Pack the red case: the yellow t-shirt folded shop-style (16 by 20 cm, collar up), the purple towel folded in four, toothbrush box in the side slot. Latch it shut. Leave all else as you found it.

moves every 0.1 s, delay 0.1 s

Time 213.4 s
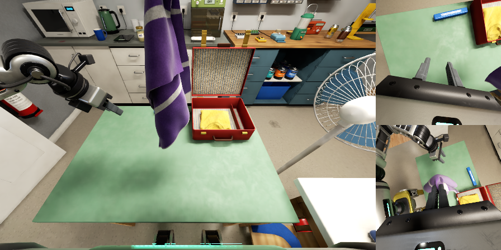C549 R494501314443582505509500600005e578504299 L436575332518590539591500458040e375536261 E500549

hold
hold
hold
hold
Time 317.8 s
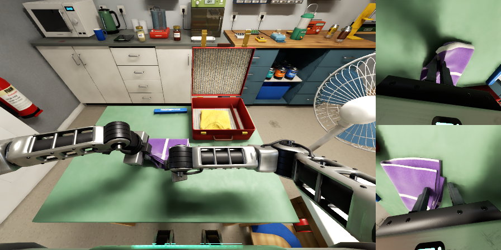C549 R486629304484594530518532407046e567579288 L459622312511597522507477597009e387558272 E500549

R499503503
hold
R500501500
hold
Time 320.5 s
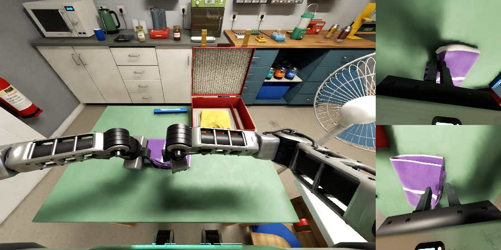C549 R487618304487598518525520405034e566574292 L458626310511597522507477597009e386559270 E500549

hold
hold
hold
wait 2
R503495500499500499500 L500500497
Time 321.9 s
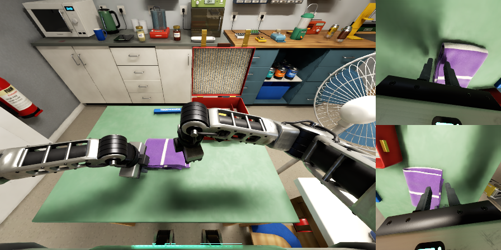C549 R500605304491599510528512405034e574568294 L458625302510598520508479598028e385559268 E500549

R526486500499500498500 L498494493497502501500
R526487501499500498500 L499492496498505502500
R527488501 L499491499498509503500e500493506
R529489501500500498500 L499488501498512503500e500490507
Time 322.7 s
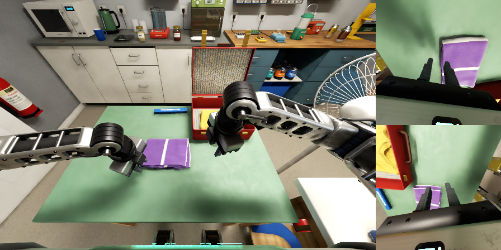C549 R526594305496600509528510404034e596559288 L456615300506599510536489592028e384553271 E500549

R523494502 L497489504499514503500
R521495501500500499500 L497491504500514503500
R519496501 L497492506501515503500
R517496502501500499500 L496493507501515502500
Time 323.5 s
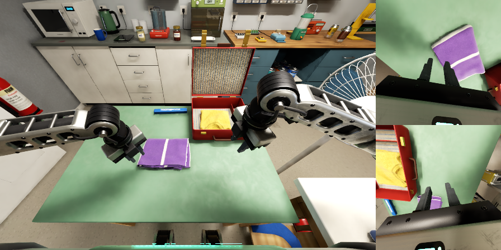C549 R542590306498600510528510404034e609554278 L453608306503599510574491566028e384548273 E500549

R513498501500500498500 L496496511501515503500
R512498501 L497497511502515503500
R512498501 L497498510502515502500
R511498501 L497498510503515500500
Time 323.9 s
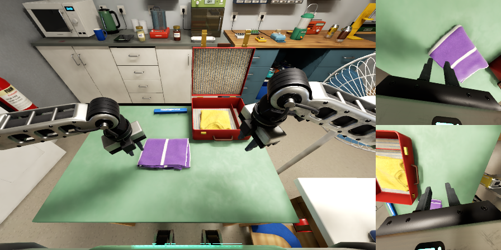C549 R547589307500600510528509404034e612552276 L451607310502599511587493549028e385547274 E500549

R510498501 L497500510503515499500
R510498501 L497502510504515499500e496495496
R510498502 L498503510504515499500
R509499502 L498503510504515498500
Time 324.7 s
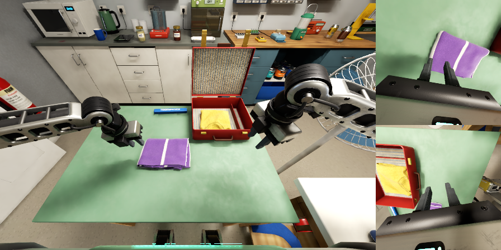C549 R555588308500600510528509404034e618549269 L449609319513597519599486504028e382545271 E500549

R503500501 L499503504502506499500
R501500500 L499501502501503500500
L500501501
hold
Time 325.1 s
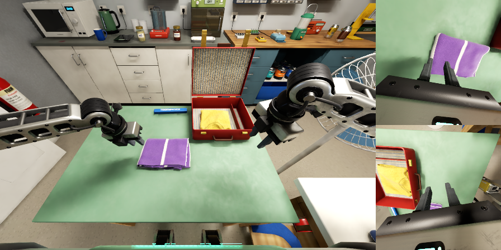C549 R556588308500600510528509404034e618549269 L449610321515597520599485498028e381545270 E500549

hold
L500504500500501499522
L500508500500503498500
L500513500499504497500
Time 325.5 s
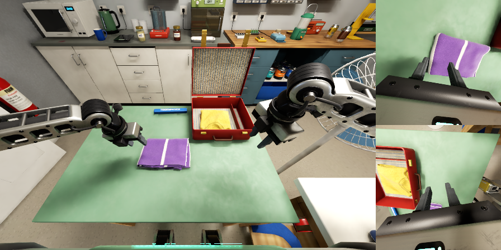C549 R556588308500600510528509404034e618549269 L449612321517596520599484496050e381546270 E500549

L501518499499504496500
L502521499499504496500
L501522499499504497500
L501521500500503498500
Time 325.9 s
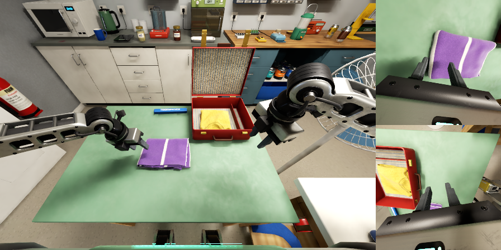C549 R556588308500600510528509404034e618549269 L450621320523596517597478490050e382549269 E500549

L501519499
L501515499
L501510500
L501505500
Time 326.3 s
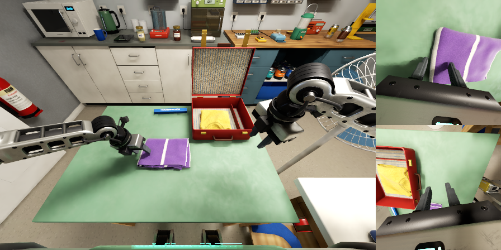C549 R556588308500600510528509404034e618549269 L450628320524595517597477489050e383552269 E500549

hold
L500500500
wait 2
L500503500
L500507500
L500508501500500501500
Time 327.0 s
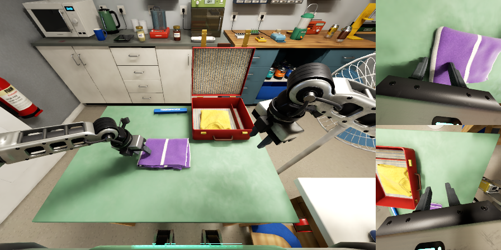C549 R556588308500600510528509404034e618549269 L450629320524595517597478489050e383552269 E500549

L500508501
L501507500
L501506500
L500505500
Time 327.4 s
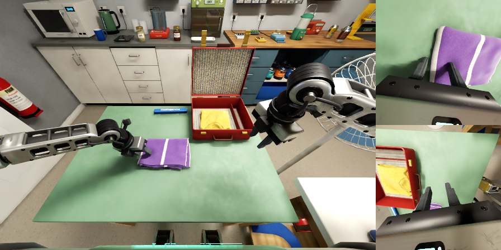C549 R556588308500600510528509404034e618549269 L450630321523596518597479489050e384553270 E500549

L500504500
hold
hold
L500504500500500499492
hold
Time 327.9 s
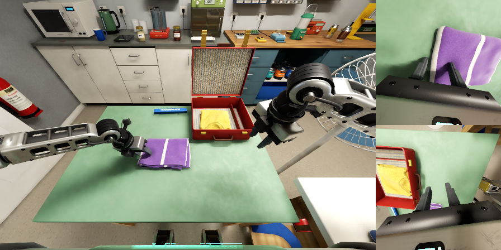C549 R556588308500600510528509404034e618549269 L450630321523596517597479489049e384553270 E500549

L500503499499500500492
hold
L500503500500500500492
L500504500
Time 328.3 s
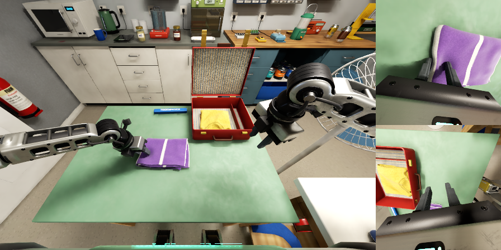C549 R556588308500600510528509404034e618549269 L450630320523596517597478489034e384553270 E500549

L499504499500500500492
hold
L498505499499500501492
hold
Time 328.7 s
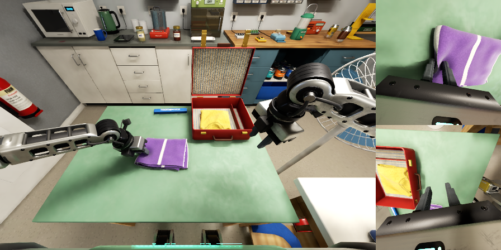C549 R556588308500600510528509404034e618549269 L451630321525595518597477489014e384553270 E500549

L498505499499500501494
hold
L497505499500500502496
hold
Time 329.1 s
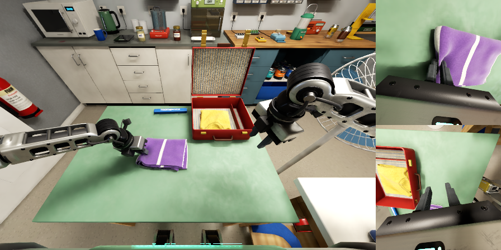C549 R556588308500600510528509404034e618549269 L451630321525595517597477489010e384553270 E500549

L498505499
hold
L498505499499500501497
hold
L498505499499500501497
L498505499500500501497
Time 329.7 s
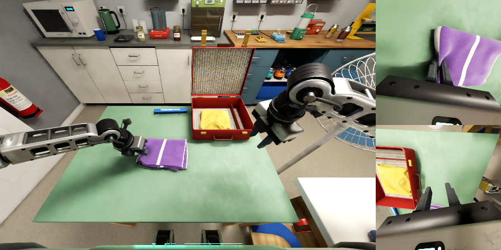C549 R556588308500600510528509404034e618549269 L451630321524595517597478489009e384553270 E500549

L498505499500500501497
L497505499499500501497
L497505499499500501497
hold
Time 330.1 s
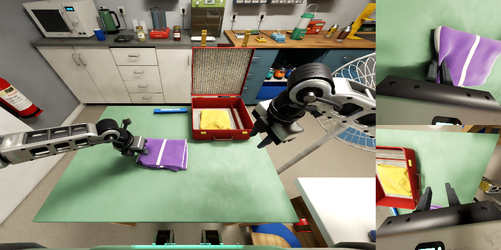C549 R556588308500600510528509404034e618549269 L451630321524595517597477489008e384553270 E500549

L498505499500500501497
L498502499499499501497
L498498499499499501497
L499492499500500501497
L501485500500500501497
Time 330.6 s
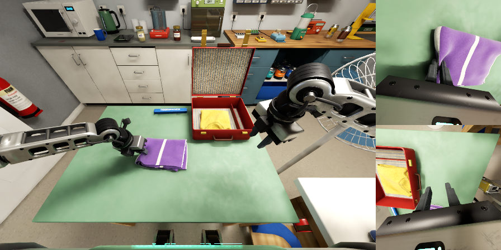C549 R556588308500600510528509404034e618549269 L451628320524596517597478489008e383553269 E500549

L502479500499500501497
L504476501
L505475501500500500497
L506475501
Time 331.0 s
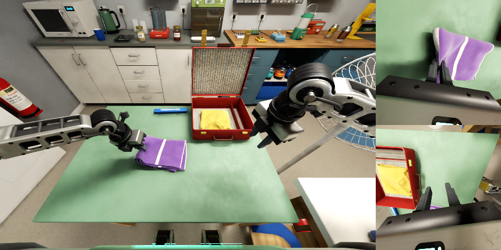C549 R556587308500600510528509404034e618548269 L452618321523596517597479489008e383549270 E500549

L508476501
L510477501
L511477501
L512477501500500499500
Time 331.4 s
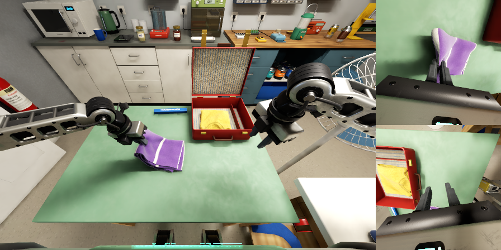C549 R556587308500600510528509404034e618549269 L456608321523596517597479490008e384547273 E500549

L513477501
L514478501
L514478501499500499500e507492512
Re501496500 L514478501e507491512
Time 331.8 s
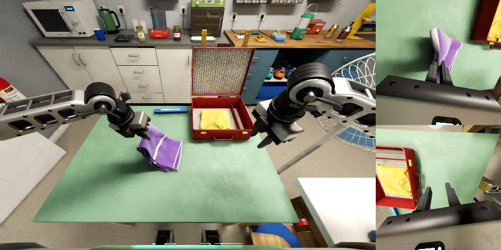C549 R556587308500600510528509404034e618549269 L462597321524596516597477490008e386544277 E500549

L515479502500500499500
L516480502500500498500
L516480502500501498500
L517480502500501498500
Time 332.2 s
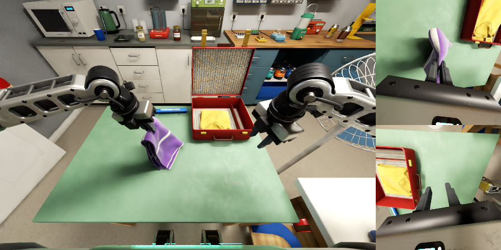C549 R556588308500600510528509404034e618548269 L469588322526595516596475489008e390542282 E500549

L518480503
L518480503500500498500
L517481502
R500500500 L516480503500500498500
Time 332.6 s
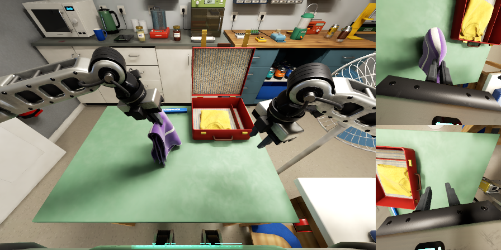C549 R556588308500600510528509404034e618548269 L477580323528595516596473489008e395539288 E500549

L516480504
L516480505500501498500
L515480505500501497500
L514479506500501496500
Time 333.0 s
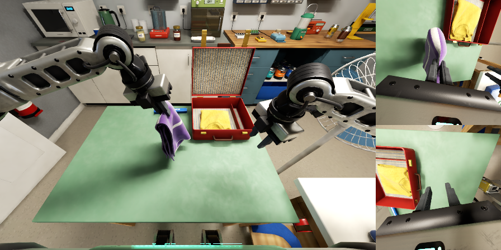C549 R556588308500600510528509404034e618548269 L484571325531594516595471488008e401536293 E500549

L514479508500500496500
L514479509500500497500
L514480509499501497500
L512482509500501497500
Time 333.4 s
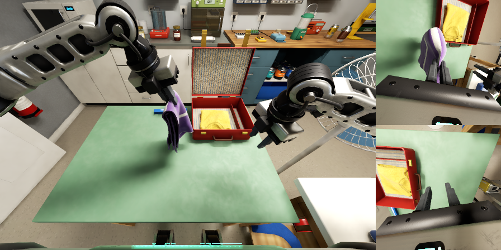C549 R556588308500600510528509404034e618548269 L489563328535593515594467488008e404533296 E500549

L509485507
L506489505500500498500
L504493504
L502497502
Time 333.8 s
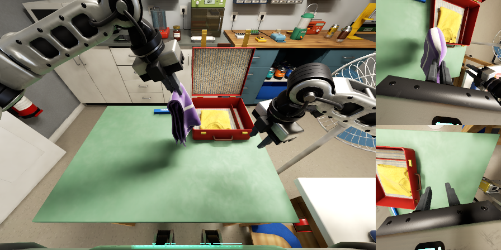C549 R556588308500600510528509404034e618548269 L493557332538592515592464487008e409530298 E500549

hold
hold
hold
hold
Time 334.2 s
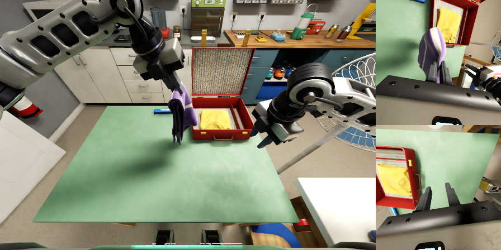C549 R556588308500600510528509404034e618548269 L493556332538591515592464487008e409530298 E500549

hold
hold
hold
hold
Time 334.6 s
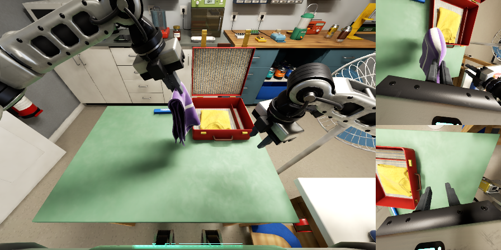C549 R556588308500600510528509404034e618548269 L493556332538591515592464487008e409530298 E500549

hold
hold
hold
hold
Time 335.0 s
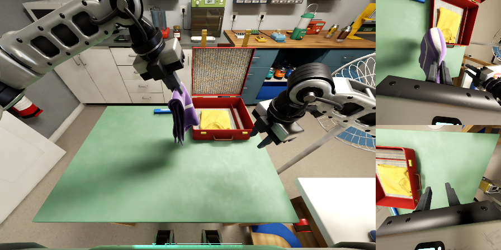C549 R556588308500600510528509404034e618548269 L493556332538591515592464487008e409530298 E500549

hold
hold
hold
hold
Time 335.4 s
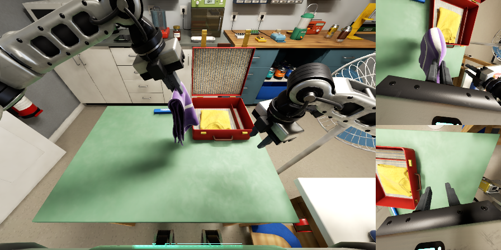C549 R556588308500600510528509404034e618548269 L493556332538591515592464487008e409530298 E500549

hold
hold
hold
hold
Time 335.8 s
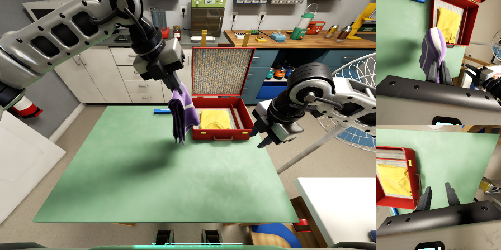C549 R556588308500600510528509404034e618548269 L493556332538591515592464487008e409530298 E500549

hold
hold
hold
hold
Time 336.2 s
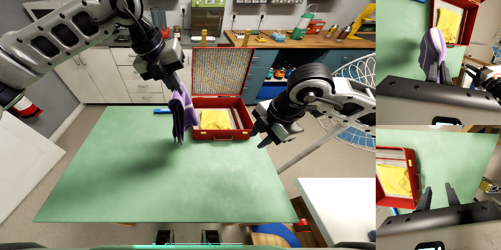C549 R556588308500600510528509404034e618548269 L493556332538591515592464487008e409530298 E500549

hold
hold
hold
hold
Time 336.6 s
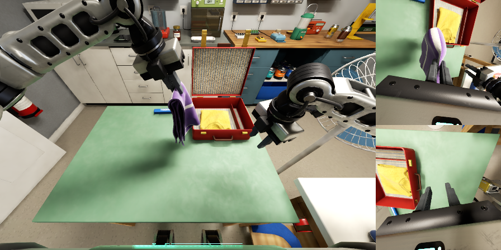C549 R556588308500600510528509404034e618548269 L493556332538591515592464487008e409530298 E500549

hold
hold
hold
L503497502500500499500
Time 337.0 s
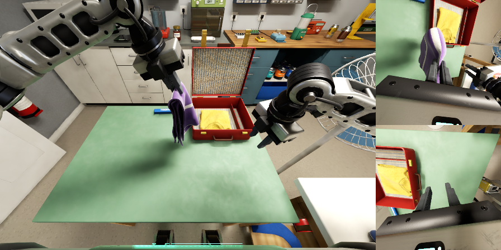C549 R556588308500600510528509404034e618548269 L493556332538591515592464487008e409530298 E500549

L506495504
L509492505500499498500
L511490507500498497500
L512489508501498497500
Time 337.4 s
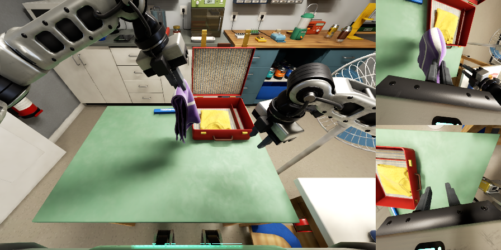C549 R556588308500600510528509404034e618548269 L497553334540591515592462489008e412529300 E500549

L514489509501499497500
L515491510500498496500
L516493510500498496500
L515496510501498497500
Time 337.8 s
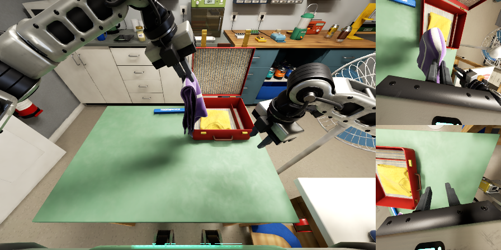C549 R556588308500600510528509404034e618548269 L503549338543589517590458491008e418527302 E500549

L516498510501498497500
L516499511500498496500
L516500511500498496500
L517500511500499496500
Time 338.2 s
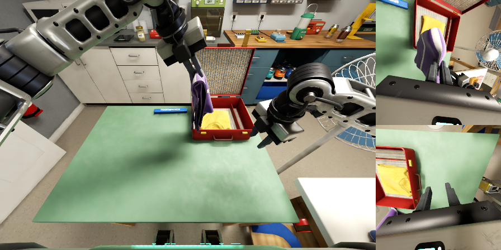C549 R556588308500600510528509404034e618548269 L510549343547586518588453493008e424528304 E500549

L517500510500499497500
L517499511501498497500
L517499511501498496500
L517500511500498496500
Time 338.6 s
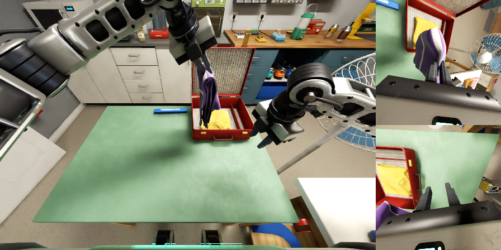C549 R556588308500600510528509404034e618548269 L517549347550584520587450495008e429528305 E500549

L517500511500498496497
L517500511500498496500
L517500510501498496500
L517500510501498497500
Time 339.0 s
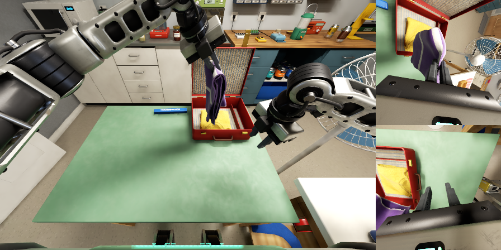C549 R556588308500600510528509404034e618548269 L525549352554581521584445497007e437528307 E500549

L517500510500499496500
L517501510500499496500
L516503510501498496500
L516504510501498496500
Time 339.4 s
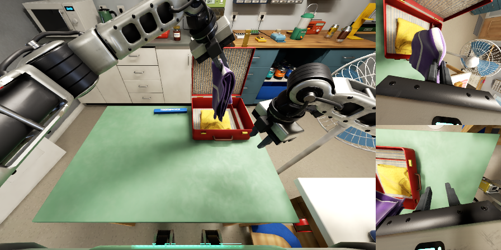C549 R556588308500600510528509404034e618548269 L533550357558579523581441498007e444529307 E500549

L516505510501498496500
L516506510501499496500
L516507509501499496500
L515507508500498496500
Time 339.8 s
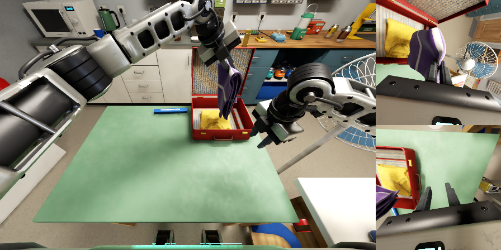C549 R556588308500600510528509404034e618548269 L540552361561575525578437499007e450531307 E500549

L513507507500498497500
L510505506501499497500
L507503504
L503501502
